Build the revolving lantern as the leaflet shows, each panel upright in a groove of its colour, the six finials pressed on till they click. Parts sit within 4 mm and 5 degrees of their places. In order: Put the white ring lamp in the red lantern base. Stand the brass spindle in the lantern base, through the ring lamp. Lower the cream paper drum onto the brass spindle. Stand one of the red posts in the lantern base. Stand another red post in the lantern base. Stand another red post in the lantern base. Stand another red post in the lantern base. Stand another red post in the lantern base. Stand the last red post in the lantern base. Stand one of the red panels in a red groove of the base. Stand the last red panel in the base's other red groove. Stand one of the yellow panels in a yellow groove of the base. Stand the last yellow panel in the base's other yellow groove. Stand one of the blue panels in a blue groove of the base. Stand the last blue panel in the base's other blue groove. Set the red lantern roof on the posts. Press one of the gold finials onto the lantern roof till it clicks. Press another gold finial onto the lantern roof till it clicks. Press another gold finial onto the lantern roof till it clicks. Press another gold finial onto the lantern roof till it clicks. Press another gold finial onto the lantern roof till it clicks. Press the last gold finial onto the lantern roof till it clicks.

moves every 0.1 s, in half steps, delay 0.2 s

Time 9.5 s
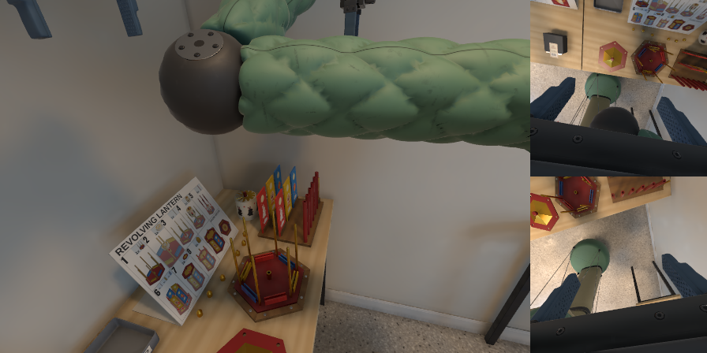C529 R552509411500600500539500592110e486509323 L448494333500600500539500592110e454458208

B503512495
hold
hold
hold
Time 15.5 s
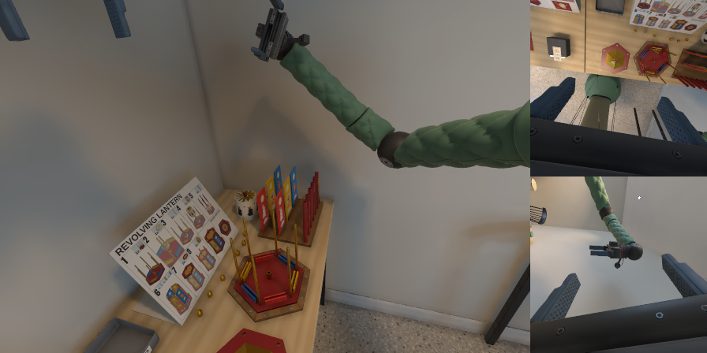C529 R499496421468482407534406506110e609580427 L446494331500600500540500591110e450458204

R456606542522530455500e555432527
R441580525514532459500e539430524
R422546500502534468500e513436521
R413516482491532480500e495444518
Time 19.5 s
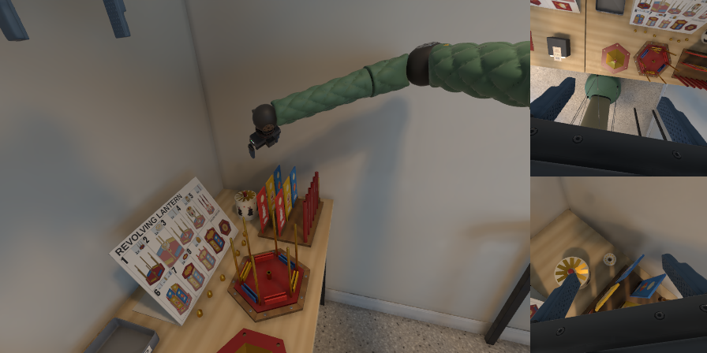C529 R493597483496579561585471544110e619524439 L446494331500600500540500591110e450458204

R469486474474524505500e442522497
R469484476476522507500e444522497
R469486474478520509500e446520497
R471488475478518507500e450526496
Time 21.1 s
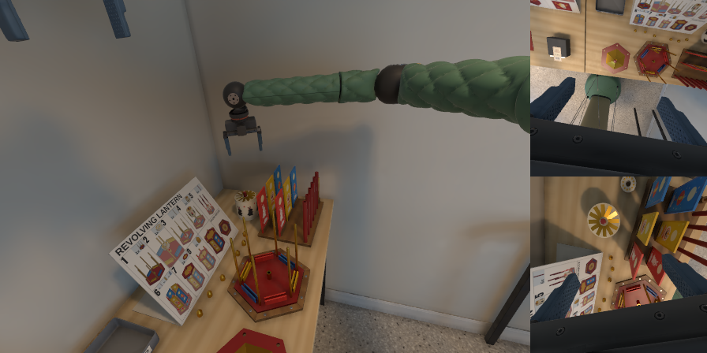C529 R474592467501600506600498509110e599536438 L446494331500600500540500591110e450458204

R497494490494502502500e472512495
R496494492496502502500e474512495
Re474510495
hold
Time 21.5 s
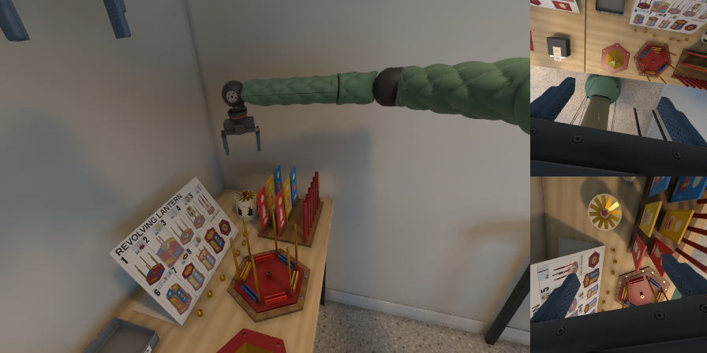C529 R473592465500600501600500507110e598537437 L446494331500600500540500591110e450458204

hold
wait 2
R500494494
R502492492
hold
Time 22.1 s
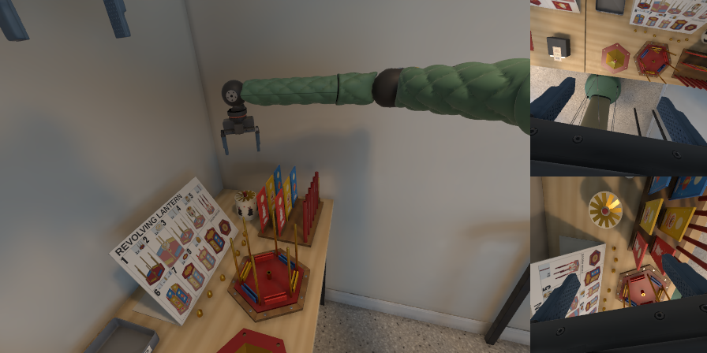C529 R472591465500600500600500506110e598538437 L446494331500600500540500591110e450458204

hold
hold
R509512518500498500464
R518532543500496500500
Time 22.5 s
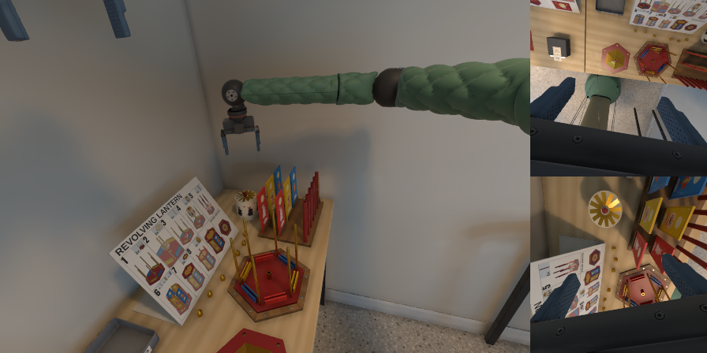C529 R473591465500600500600500506110e598537437 L446494331500600500540500591110e450458204

R527552565500494500500
R532564576500492500500
R534572582500492500500
R534574582500494500500e464526492
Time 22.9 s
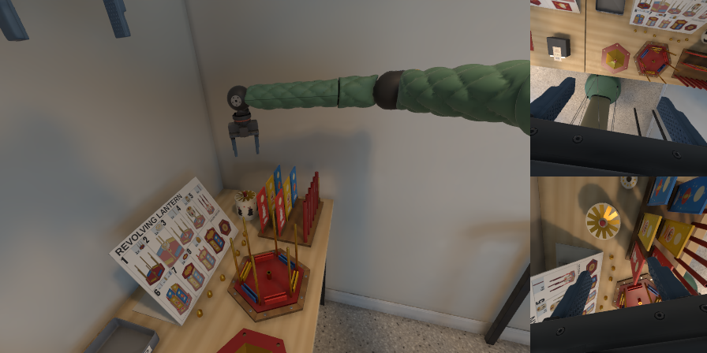C529 R477601477500600500599500510074e599541437 L446494331500600500540500591110e450458204

R530576578502494500500
R528576574502494500500
R528584572502494500500
R529588568502494500500
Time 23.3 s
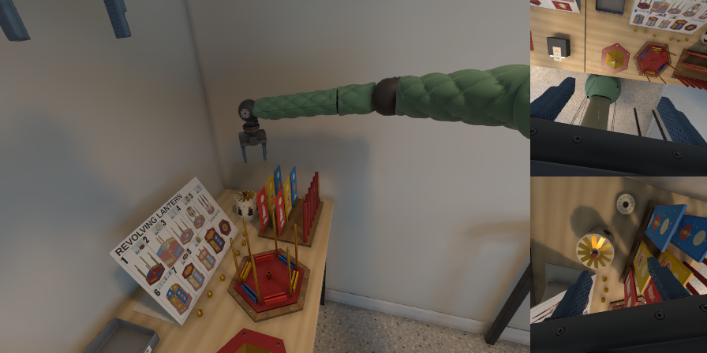C529 R483617494500600499599500515074e597545436 L446494331500600500540500592110e450458204

R523594555
R522596547500496500500e419548472
R515584529500496500500
R507556512
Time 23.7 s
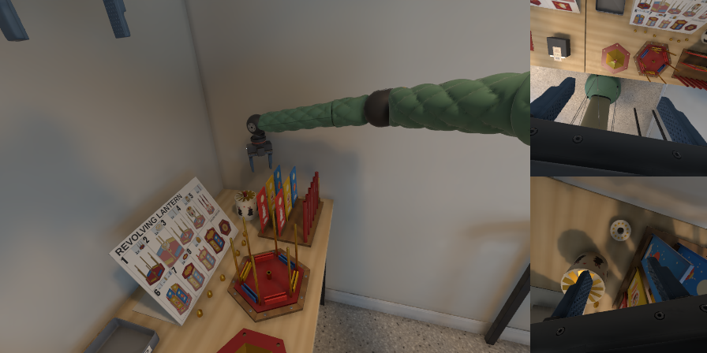C529 R488638507501600499598500518074e589553433 L446494331500600500540500592110e450458204

R504530500
hold
hold
hold
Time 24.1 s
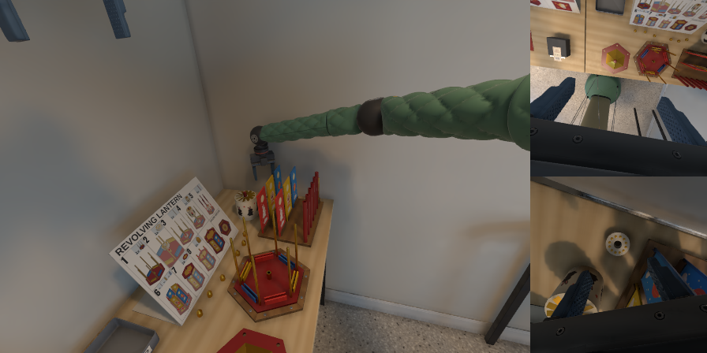C529 R489646509501600499598500519074e586557432 L446494331500600500540500591110e450458204

R500518498
R498540498
R498556496
R502558496
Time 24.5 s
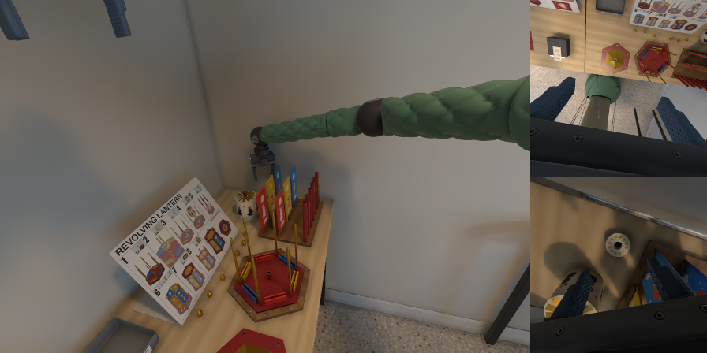C529 R488650509500600499598500519074e583559430 L447494331500600500540500592110e450458204

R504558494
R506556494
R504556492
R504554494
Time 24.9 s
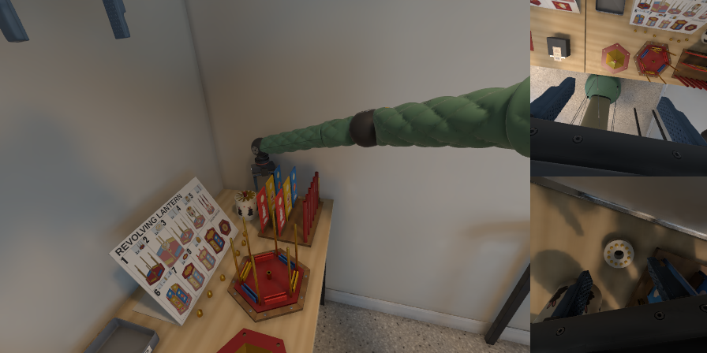C529 R489663509501600499598500519074e578566426 L446494331500600500540500591110e450458204

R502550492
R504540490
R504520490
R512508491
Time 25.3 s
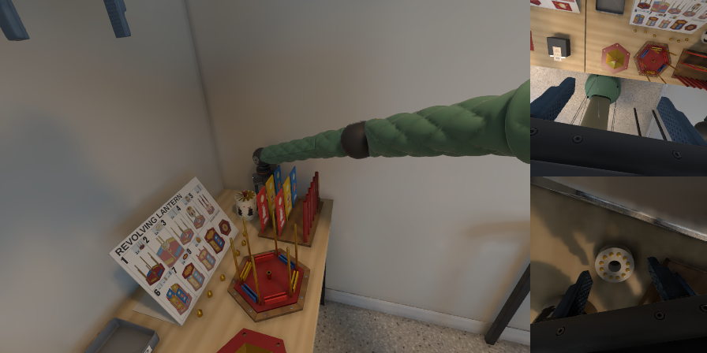C529 R488674509500600499598500519074e569572421 L446494331500600500540500591110e450458204

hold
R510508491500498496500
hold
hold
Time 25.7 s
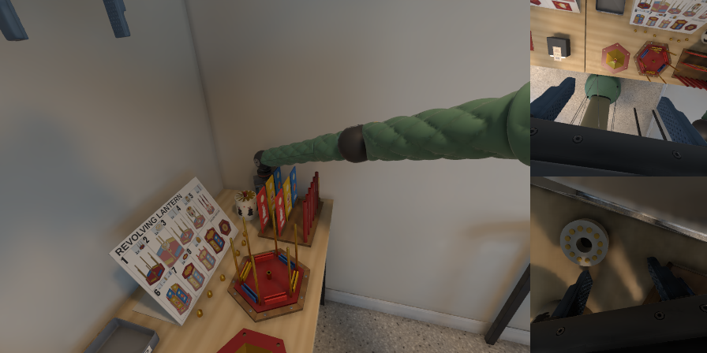C529 R489677509500600499598500520074e567573419 L447494331500600500540500591110e450458205

hold
hold
R509480488500510500500
R504476490500518500500
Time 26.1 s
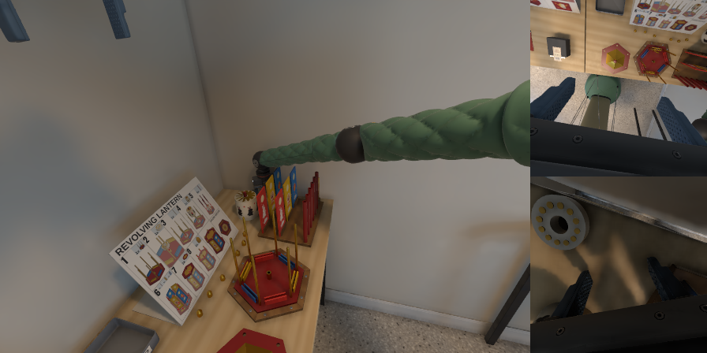C529 R488676509501600499598499520074e567573420 L446494331500600500540500591110e450458204

R498474494502524500500
R496472496506530500500
R496470498508532500500
R500470502508534500500e459492486
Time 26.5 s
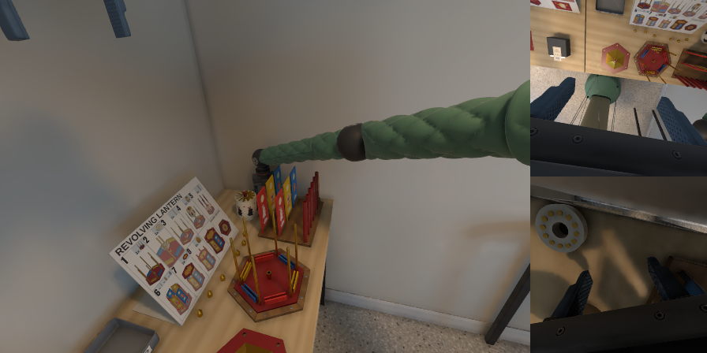C529 R488673510501600500600499507074e567572420 L447494331500600500540500591110e450458204

R496472502508534500500e445492479
R496472502508534500500
R498476500506526500500
R500482498504518500500
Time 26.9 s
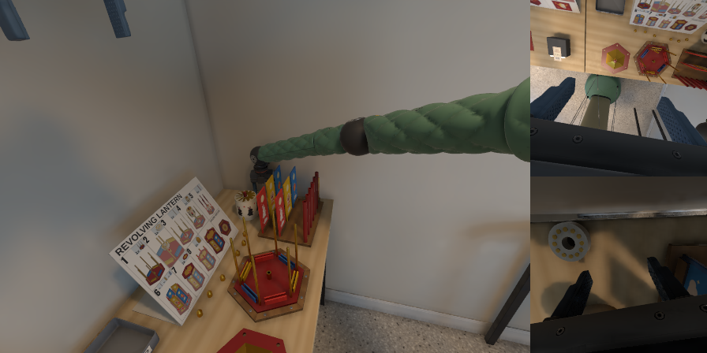C529 R486668511502600506598499480074e571568423 L447494331500600500540500591110e450458204

R502488498502510500500
R504492496502504500500
hold
hold
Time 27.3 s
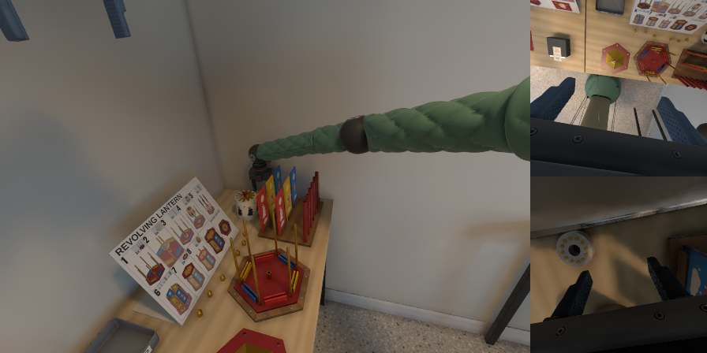C529 R485667512502600507596500471074e570567423 L446494331500600500540500591110e450458204

hold
R506492490 B502500500
R511494489 B504500500
R515494489 B507499500
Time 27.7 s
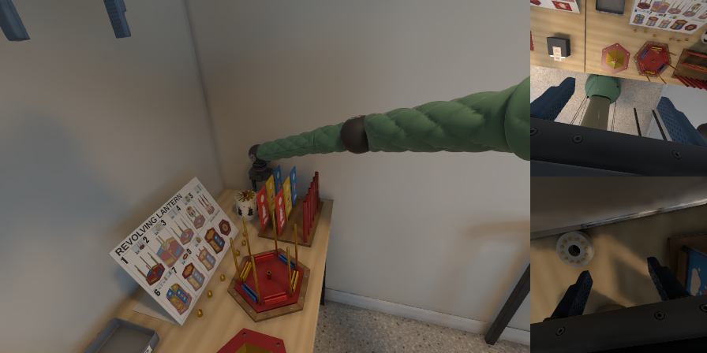C529 R486667512502600507596500471074e571567424 L447494331500600500540500591110e450458204

R517496485 B510498500
R521496483 B512498500
R527498483 B514498500
R527496479 B515498500
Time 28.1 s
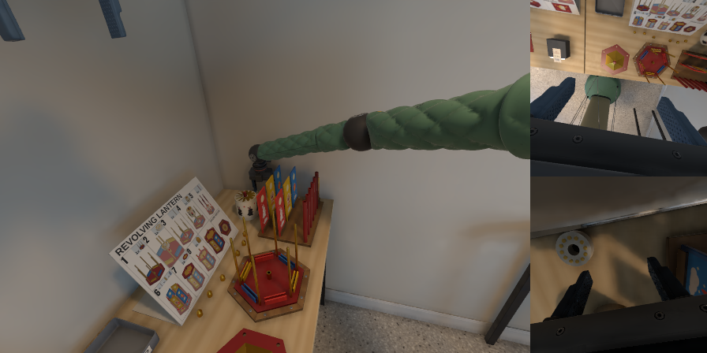C529 R486667512502600508596500471074e574567427 L444494333500600500540500591110e448458206

R531492480 B515498500
R527492479 B514498500
R525492481 B514497500
R525492483 B513497500
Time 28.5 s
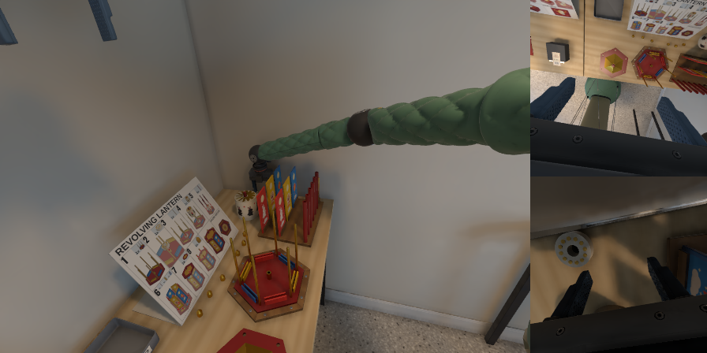C529 R486667512502600508596500471074e580565435 L438495336500600500540500591110e441458209

R519496485 B511498500
R515496489e484504495 B508499500
hold
R504492494
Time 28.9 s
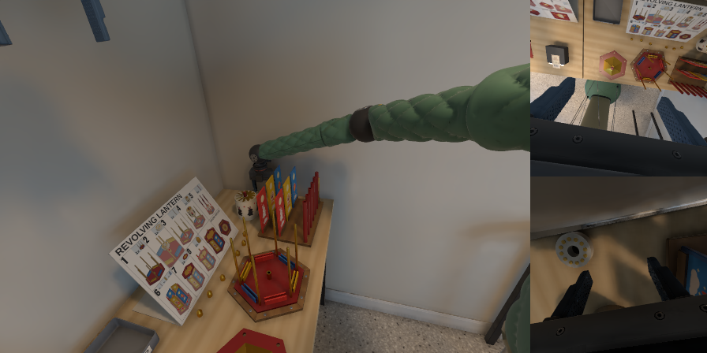C529 R486667512502600508596500471074e582564438 L434494339500600500540500591110e438458212

hold
hold
hold
hold
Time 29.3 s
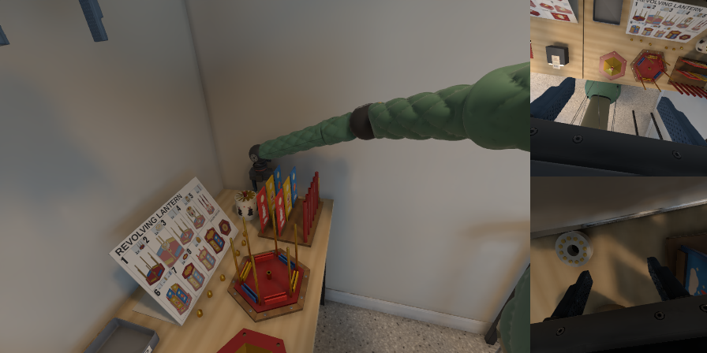C529 R486667512502600508596500471074e583563440 L434494339500600500540500591110e437458212

hold
hold
hold
hold
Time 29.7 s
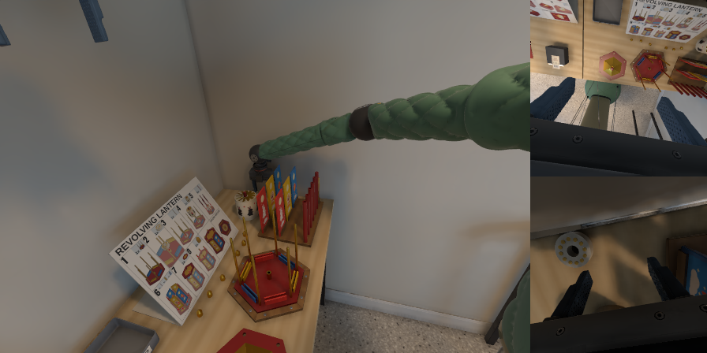C529 R486667512502600507596500471074e582563439 L434495339500600500540500592110e437458212

hold
R502494496
Re464506490
R500496496e460494494
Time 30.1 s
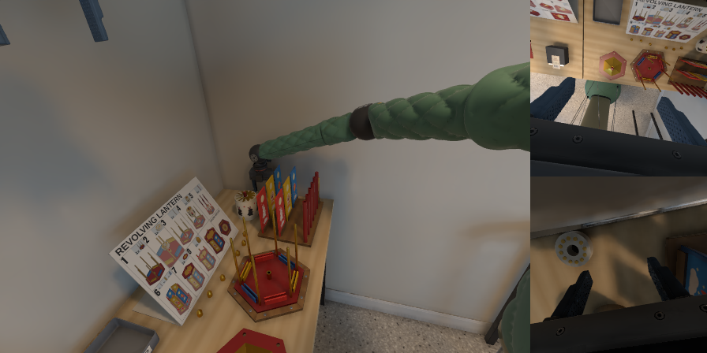C529 R486667512502600508596500471074e583563440 L434494339500600500540500591110e437458212

Re458486496
Re456486496
Re456486494
Re454488494
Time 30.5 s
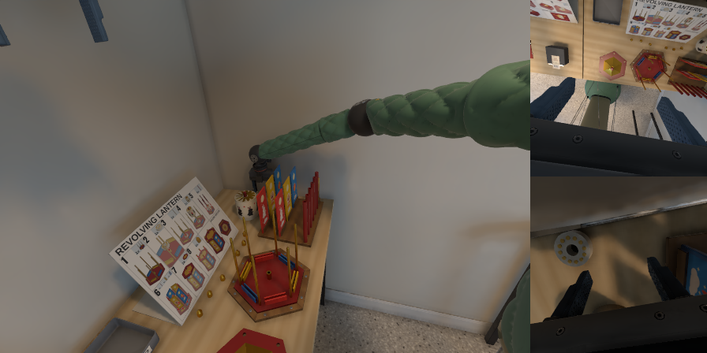C529 R486667512502600508596500471074e581558441 L434494339500600500540500592110e437458212

R502494496e452488494
Re454492492
hold
hold
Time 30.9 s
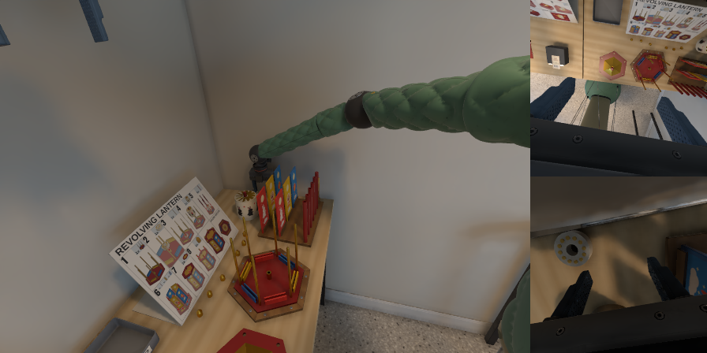C529 R486667512502600508596500471074e578552442 L434494339500600500540500591110e437458212

hold
hold
R487490513504502498500
R470488531508506498500
R450490546510508497500
